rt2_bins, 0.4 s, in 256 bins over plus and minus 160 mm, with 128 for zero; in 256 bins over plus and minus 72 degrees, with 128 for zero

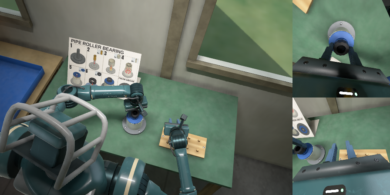R 468 -323 166, 78 16 -60, 19 -98 -1, 28. L 476 -115 127, 2 1 -100, -50 86 0, 47. Base. Camera -162 -266 1262, 55 9 -83, 26 -96 7

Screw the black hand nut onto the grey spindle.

0 128 128 128 128 128 128 189 128 127 128 128 129 49 160 128 128 128
